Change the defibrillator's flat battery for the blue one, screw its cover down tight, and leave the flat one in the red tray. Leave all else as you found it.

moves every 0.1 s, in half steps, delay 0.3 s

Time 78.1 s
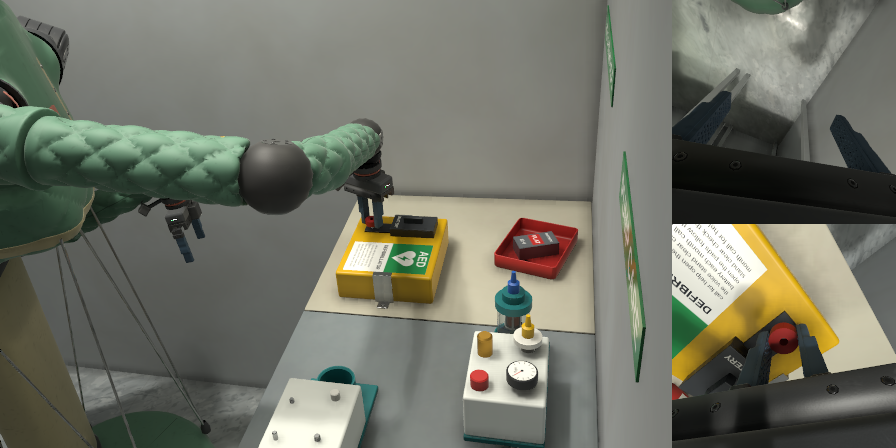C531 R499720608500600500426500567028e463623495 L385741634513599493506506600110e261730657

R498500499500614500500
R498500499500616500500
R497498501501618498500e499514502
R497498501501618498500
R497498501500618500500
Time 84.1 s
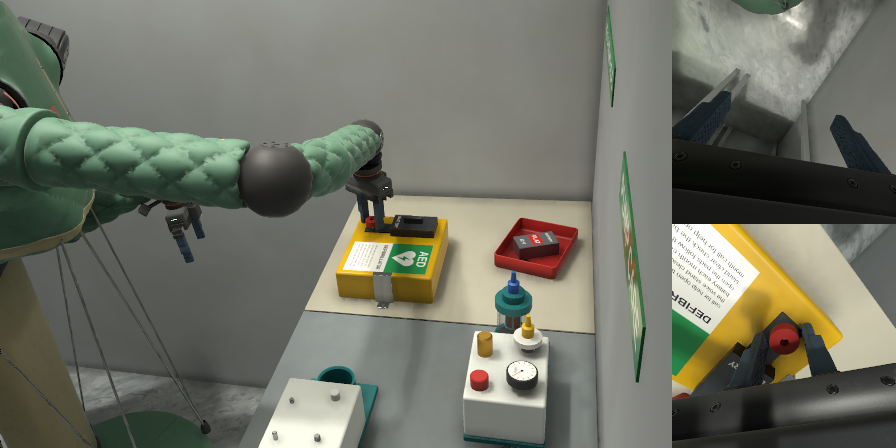C531 R499720608500600501427499568038e463623495 L385741634513599493506506600110e261730657

R498496499500508500462
R498496499500520500500
R498498499500554500500
R498498499500592500500
R498498499500612500500
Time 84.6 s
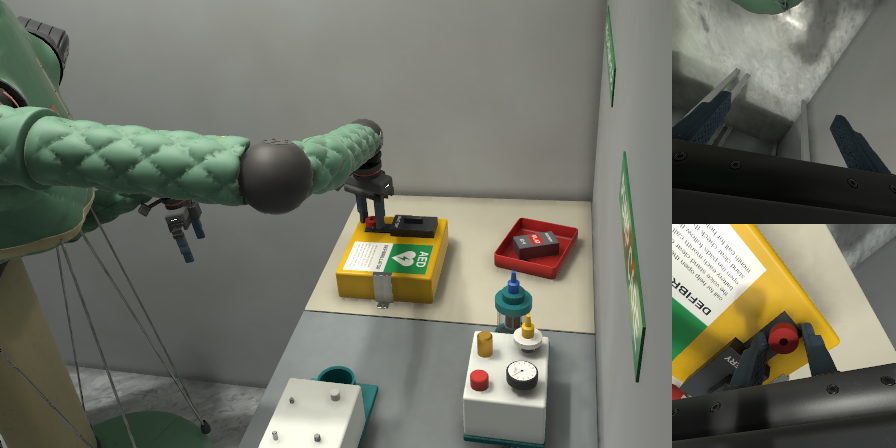C531 R499720608500600500429500571029e463623495 L385741634513599493506506600110e261730657

R497498501500616500500
R497498501501616498500e499512502
R497498501501616498500
R497498501500616500500
R497498501500616500500
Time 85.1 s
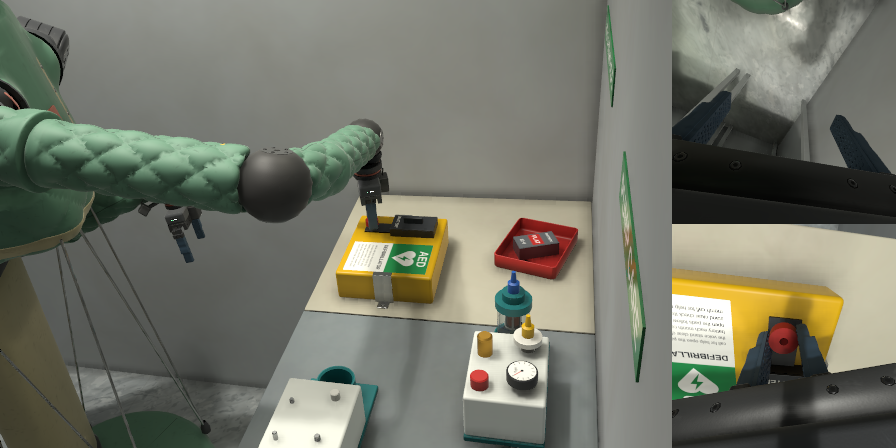C531 R499720608500600500514500599028e462626494 L385741634513599493506506600110e261730657

R497498501500614500500
R499498502500614500500
R499498502500616500500
R499498502500614500500
R499498502500616500500e497518505
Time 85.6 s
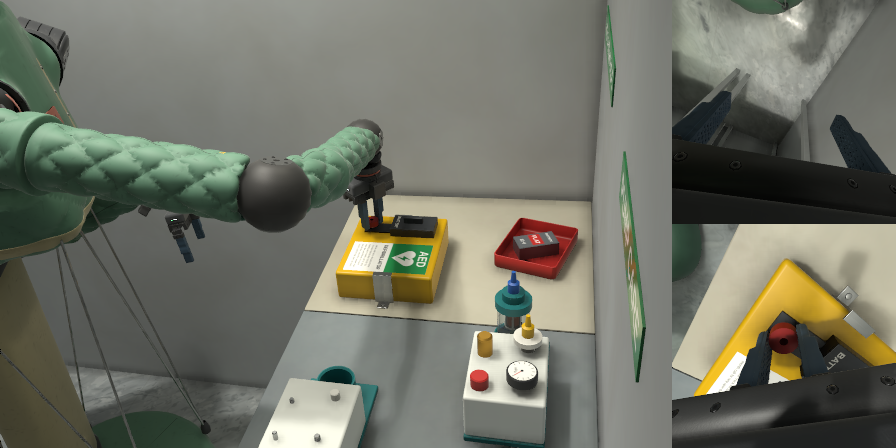C531 R499720608500600500592500539028e461631493 L385741634513599493506506600110e261731657

R499498502500616500500
R499498502500614500500
R499498502500614500500
R499498502500616500500
R501498503500614500500e496522505
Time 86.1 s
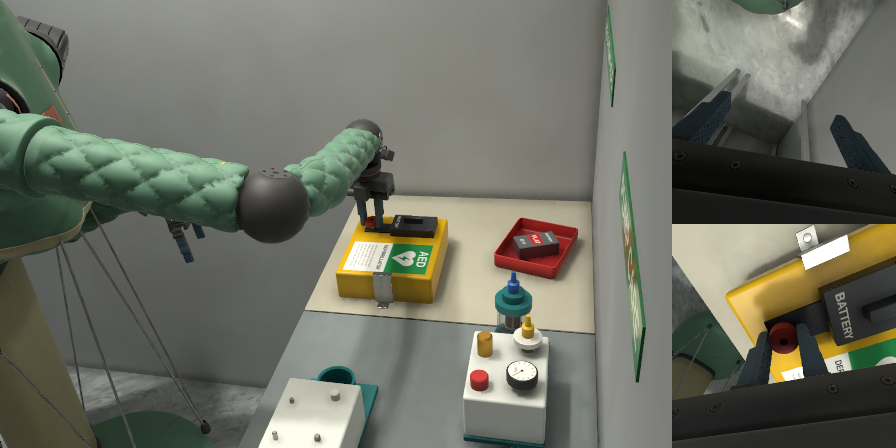C531 R499720608500600500581500441028e460635492 L385741634513599493506506600110e261730657

R501498503500616500500
R501498503500616500500
R502498501500614500500
R502498501501614498500
R500498500501616498500e495524502
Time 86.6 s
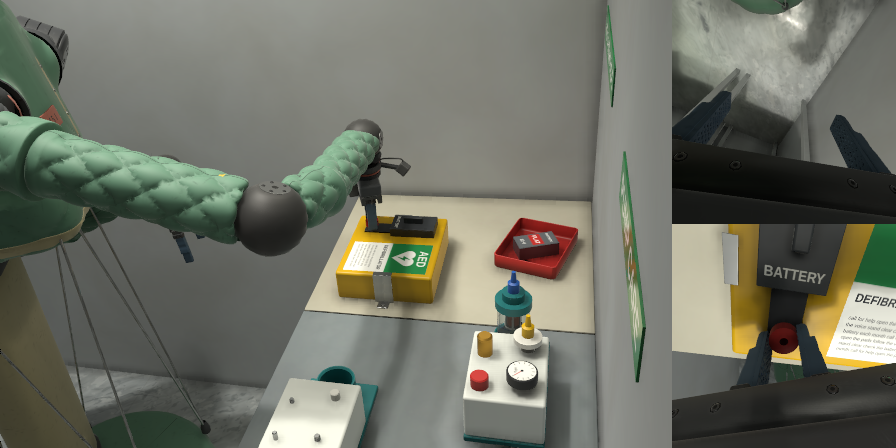C531 R499720608499600500490500401028e459641492 L385741634513599493506506600110e261730657

R500498500500618500500
R500498500500614500500
R500498500500608500500
R500498500500572500500
hold
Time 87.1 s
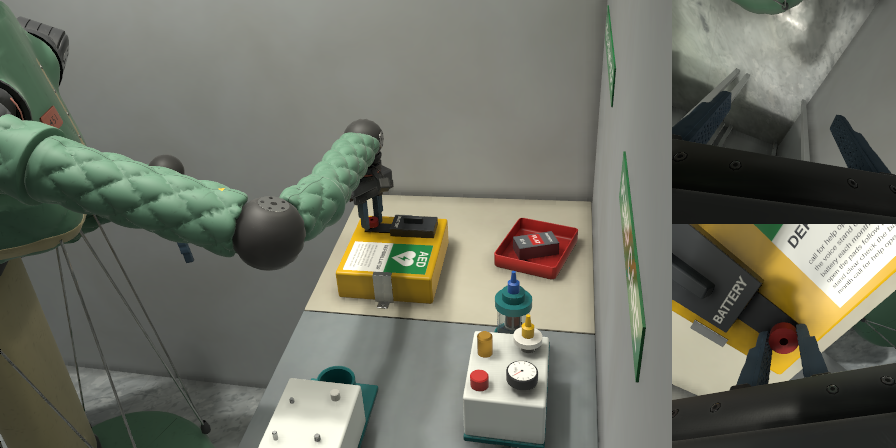C531 R499720608499600500410500457028e457648491 L385741634513599493506506600110e261731657

hold
hold
R500498500500494500510
R500498500500482500500
R500498500500444500500
R498498499501408498500e509476504
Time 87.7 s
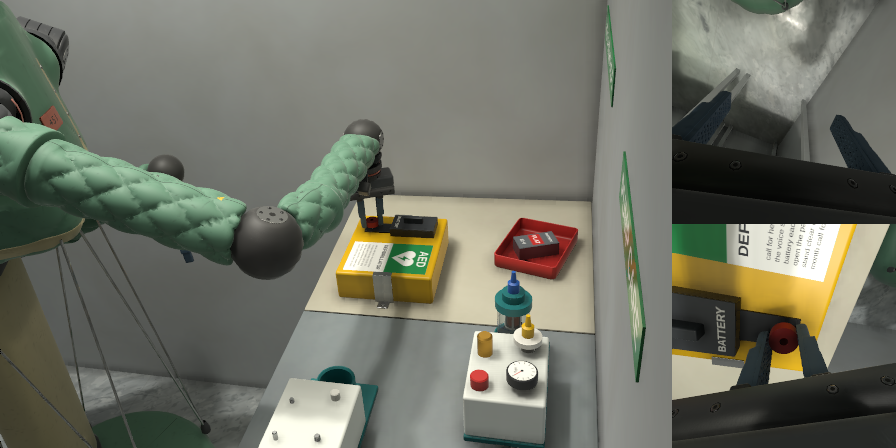C531 R499720608499600500401499487028e456650491 L385741634513599493506506600110e261731657

R496496498501390498500
R498496499500386500500
R497498501500384500500
R497496501500384500500
R498496499501384498500e509474509
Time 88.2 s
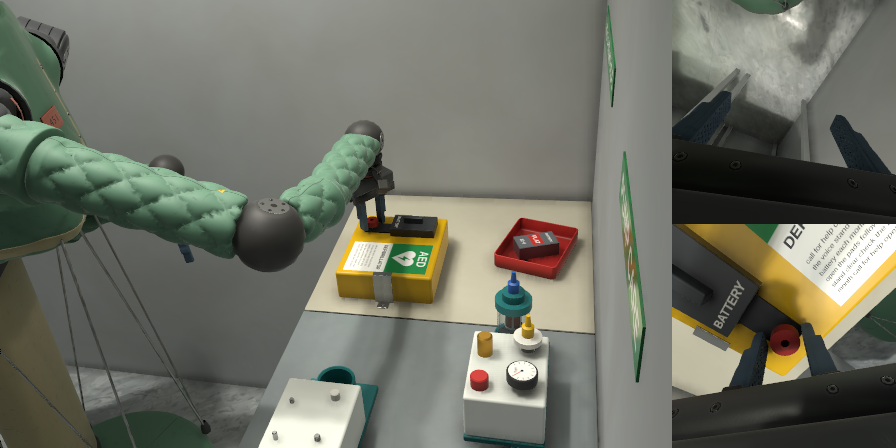C531 R499721608500600500430500428038e458645491 L385741634513599493506506600110e261730657

R497496501500386500500
R498496499500384500500
R497498501500386500500
R498498499500386500500
R499496502500386500500
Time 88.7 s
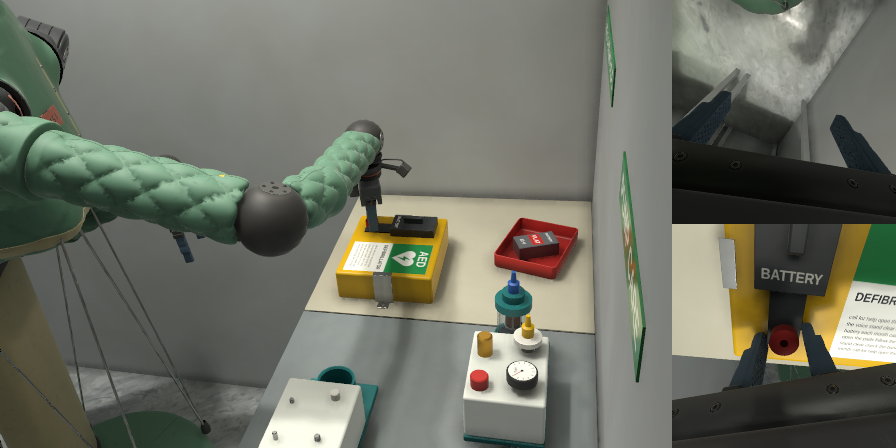C531 R499720608499600500527500404038e460638492 L385741634513599493506506600110e261730657

R498496499500386500500e507478508
R497498501500384500500
R498496499500384500500
R497496501502384501500
R497496501502384501500
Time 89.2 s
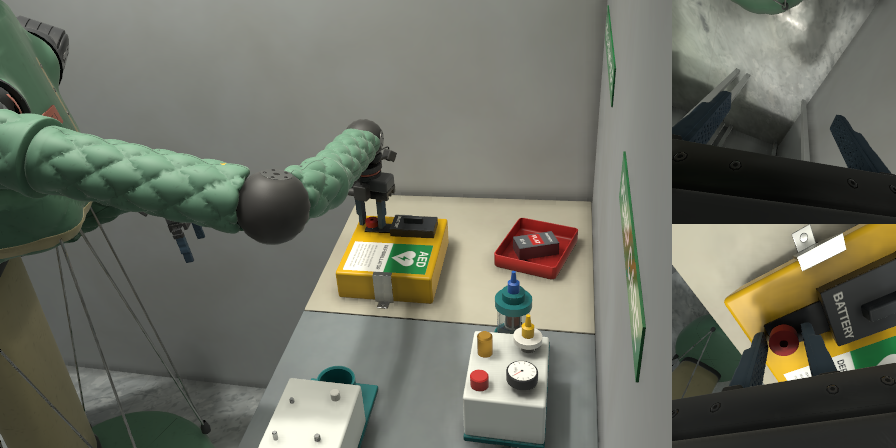C531 R499721608500600499596500473038e461633493 L385741634513599493506506600110e261730657

R498498499500384500500
R498498499500384500500e505486509
R499496502500384500500
R497496501500386500500
R497496501500386500500
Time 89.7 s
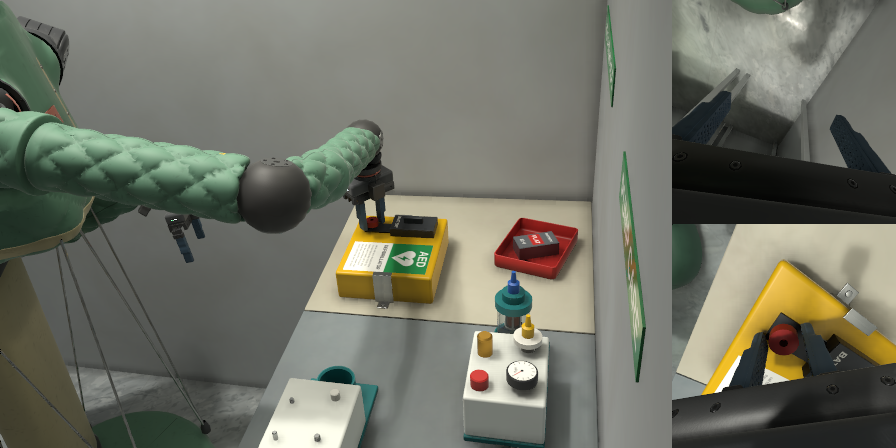C531 R499721608500600500572500569038e462629493 L385741634513599493506506600110e261730657

R498496499500384500500e505484509
R497496501500386500500
R497498501500384500500
R497498501500390500500
R498498499500430500500
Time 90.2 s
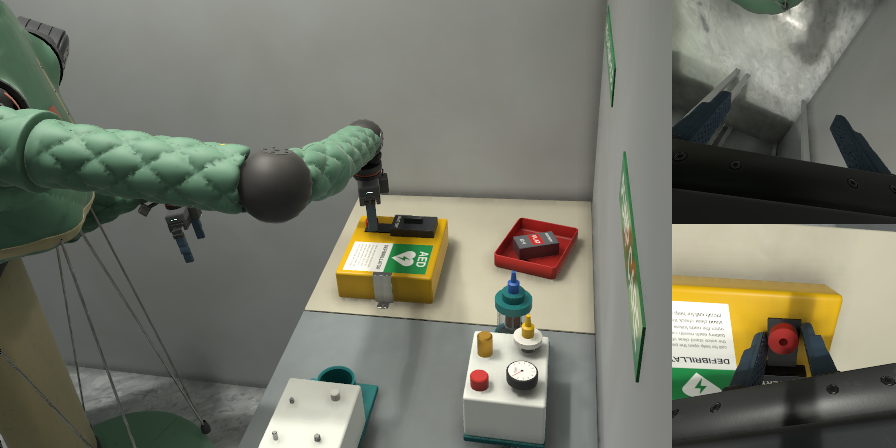C531 R499721608500600500479500598038e463624495 L385741634513599493506506600110e261730657

R498496499
R498496499500496500500
hold
hold
R497498501500506500462
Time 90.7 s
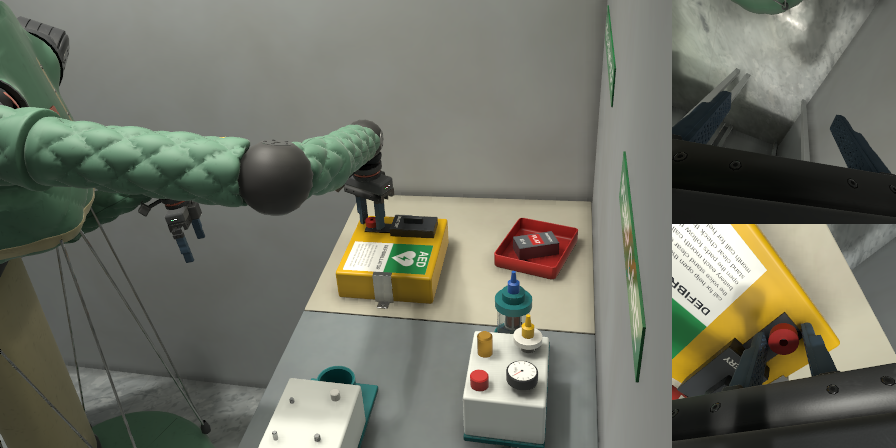C531 R499721608500600500425500567038e463623495 L385741634513599493506506600110e261730657

R497498501500518500500
R498498499500556500500
R498496499500592500500
R498496499500610500500e500510504
R497496501498612499500
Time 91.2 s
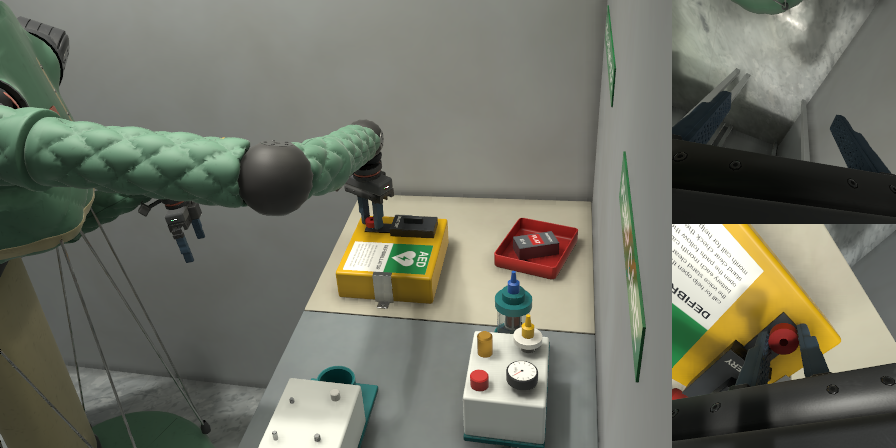C531 R499721608500600500438500579029e463624495 L385741634513599493506506600110e261730657

R497496501498616499500
R497496501500614500500
R497496501500616500500
R497496501500616500500
R497496501500616500500
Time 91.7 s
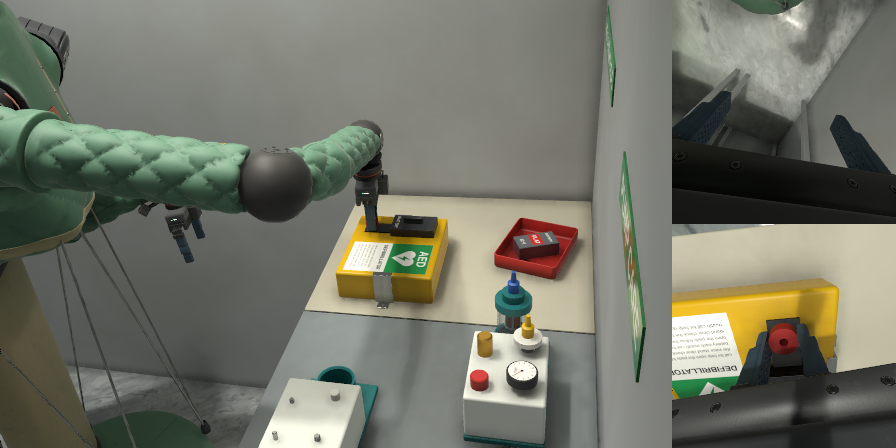C531 R499721608500600500534500594029e462627494 L385741634513599493506506600110e261731657

R497496501500614500500
R499498502499614502500e498518508
R499498502499614502500
R499496502500614500500
R499498502500614500500
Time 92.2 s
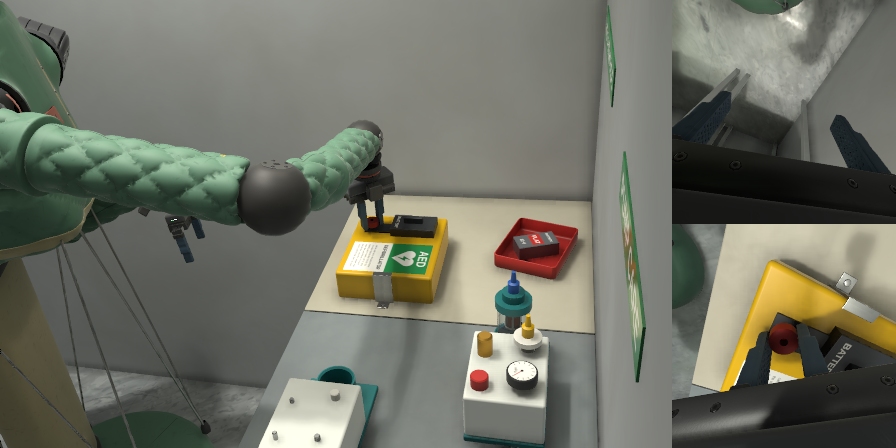C531 R499721608500600500598500519029e461632493 L385741634513599493506506600110e261730657

R499498502500614500500
R499498502500618500500e496520503
R499498502500618500500
R499498502500614500500
R501498503500616500500
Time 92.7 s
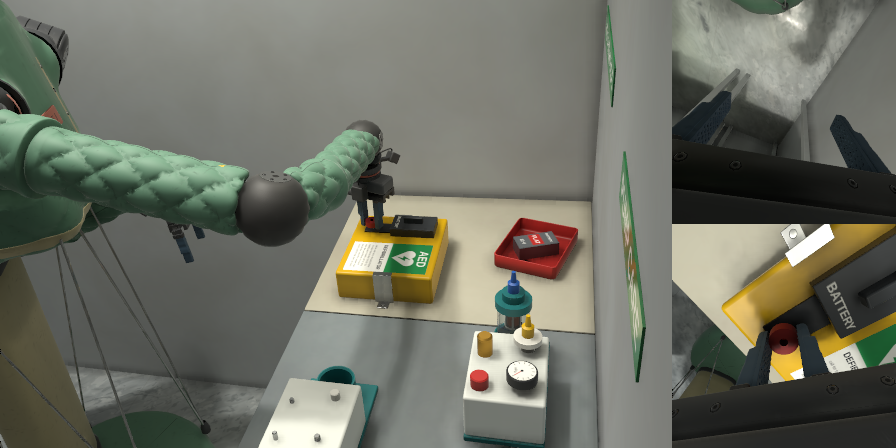C531 R499721608500600500566500425029e460636492 L385741634513599493506506600110e261730657

R501498503500614500500
R502498501500614500500e495522502
R502498501500616500500
R500498500500618500500
R500498500500616500500
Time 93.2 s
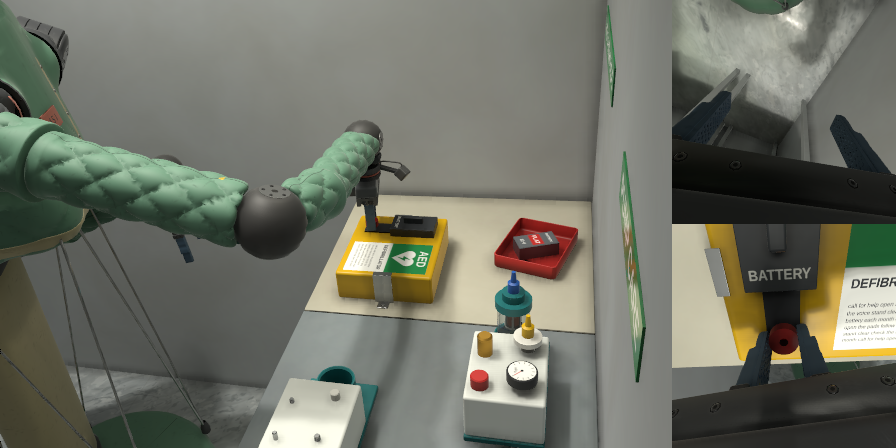C531 R499721608500600500471500404029e458642491 L385741634513599493506506600110e261730657

R500498500500616500500
R500498500500608500500e494524504
R500498500500570500500
R500498500500528500500
hold
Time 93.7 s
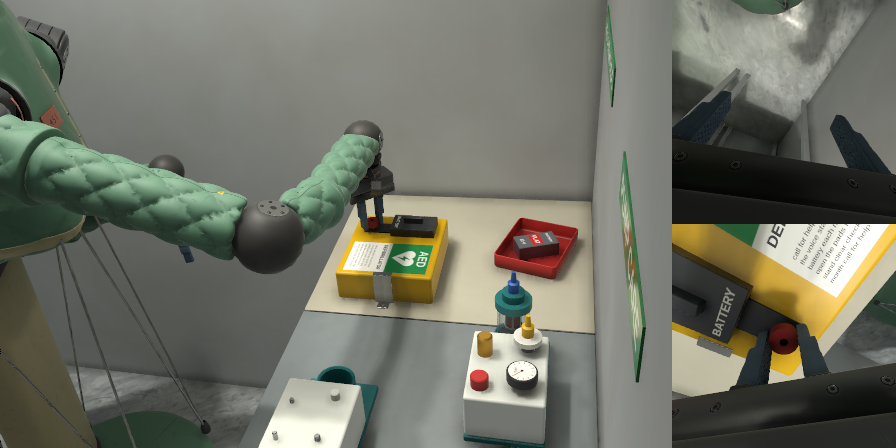C531 R499721608500600500403500475029e456649491 L385741634513599493506506600110e261730657

hold
R500498500500494500510
R500498500500482500500
R500498500500444500500
R498498499500408500500
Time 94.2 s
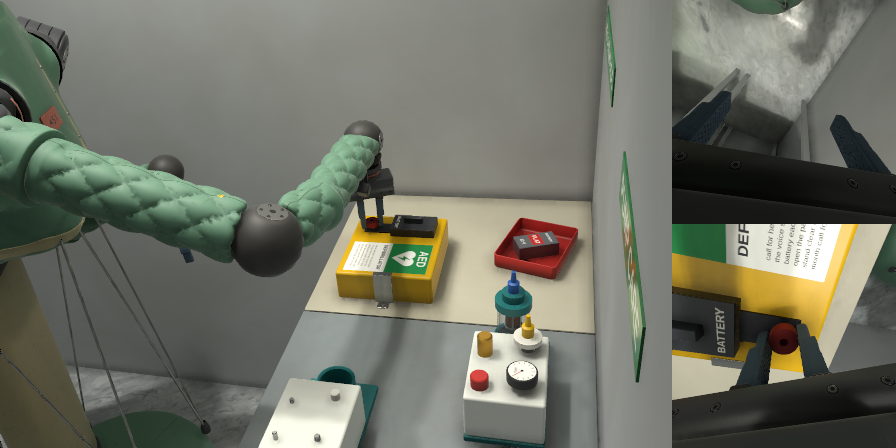C531 R499721608500600500401500486029e456649491 L385741634513599493506506600110e261730657

R498496499500386500500
R498494499500384500500
R496496500500384500500e510472507
R497496501501386498500
R498498499501384498500
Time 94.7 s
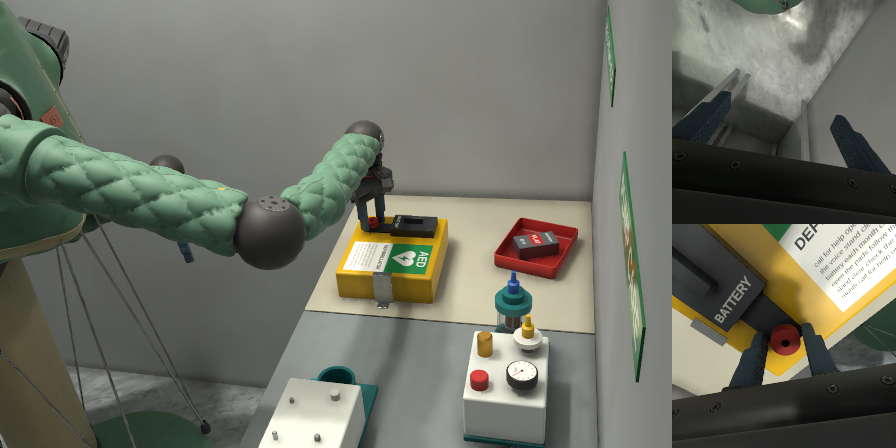C531 R499721608499600500439500421039e458645491 L385741634513599493506506600110e261730657

R498498499500386500500
R498496499500384500500
R497496501500384500500
R497498501500386500500e508476511
R499496502500384500500
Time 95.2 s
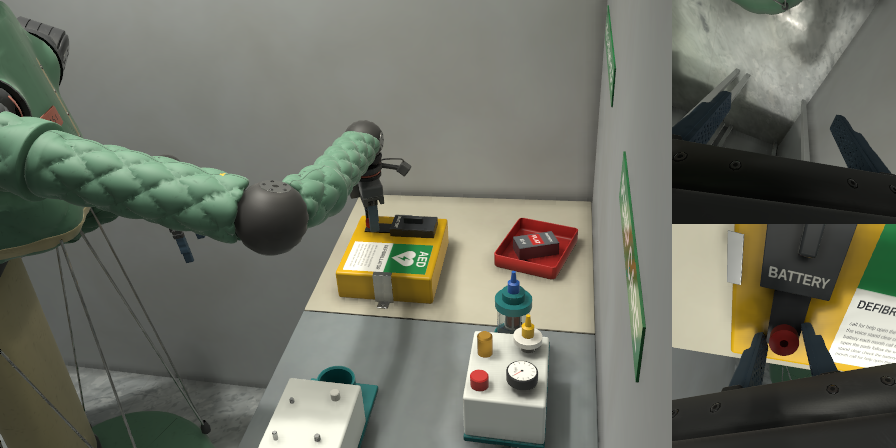C531 R499721608500600500537500407039e460638492 L385741634513599493506506600110e261730657

R498496499500386500500
R498496499500386500500
R498496499500384500500
R497498501500384500500
R497498501500384500500
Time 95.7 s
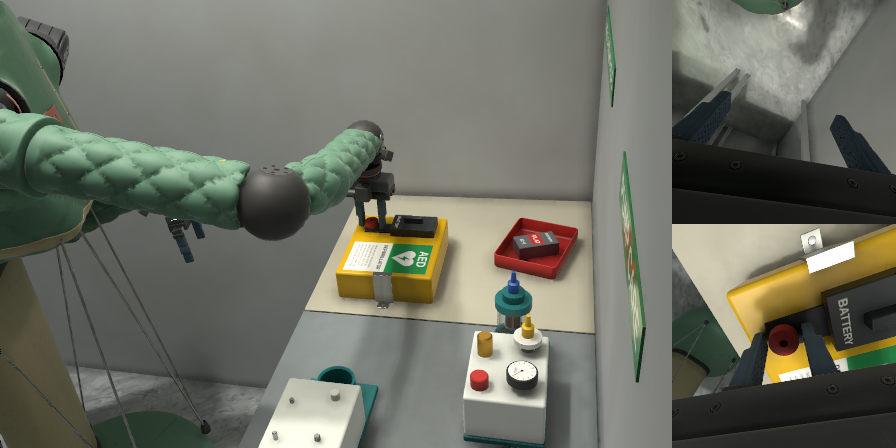C531 R499721608500600500598500482039e461632493 L385741634513599493506506600110e261730657

R497496501500384500500
R499496502500386500500e506482512
R497498501500384500500
R498498499500386500500
R498496499500384500500
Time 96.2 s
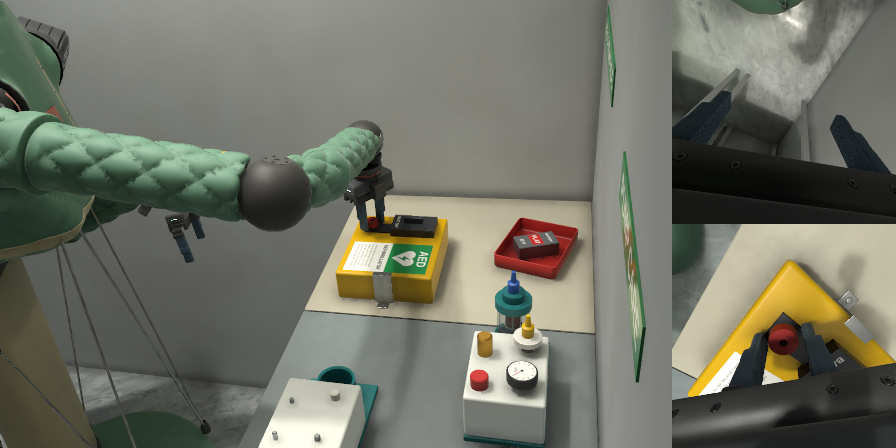C531 R499721608500600500565500576039e462628494 L385741634513599493506506600110e261730657

R498496499500384500500
R497498501500384500500
R497498501500386500500
R497496501500394500500e504490511
R498496499500430500500
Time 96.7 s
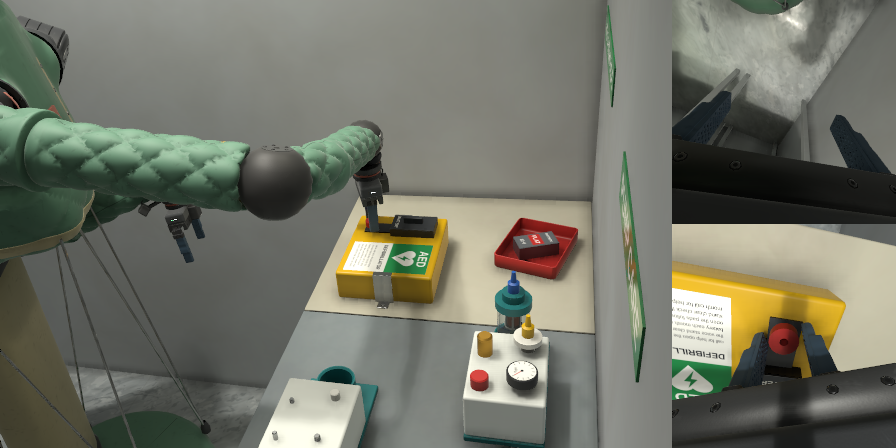C531 R499721608500600500468500595039e463625495 L385741634513599493506506600110e261730657

R500496500500474500500
hold
hold
R498496499500506500461
R498496499500518500500
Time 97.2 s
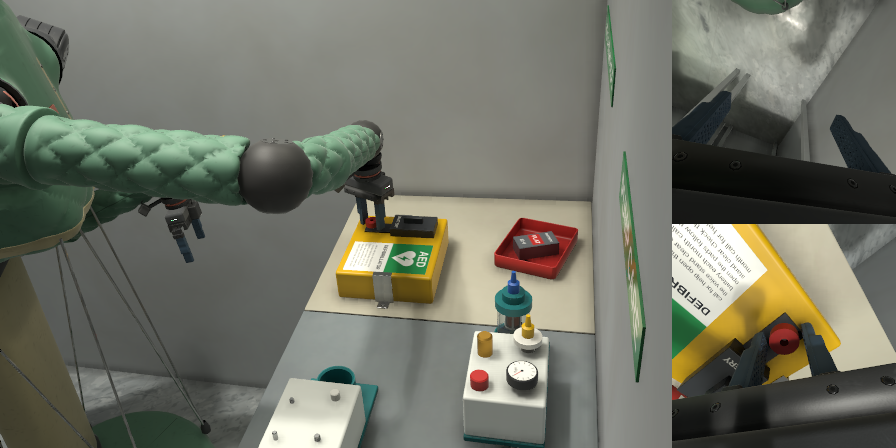C531 R499721608500600500425500567039e463623495 L385741634513599493506506600110e261730657

R497498501500554500500
R498498499500592500500
R498498499500612500500
R498498499498616499500e500512504
R497498501500616500500
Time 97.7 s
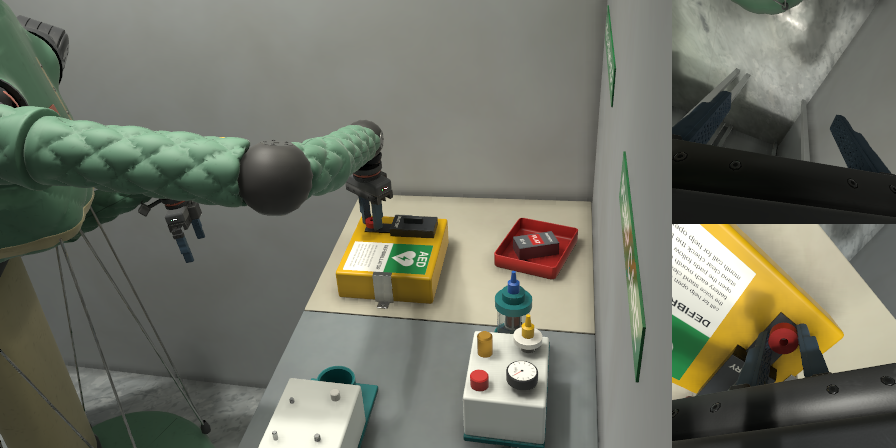C531 R499721608500600500454500589029e463624495 L385741634513599493506506600110e261730657

R497498501500614500500
R497498501500616500500
R497498501500614500500
R497498501500616500500
R497498501500616500500e499514506
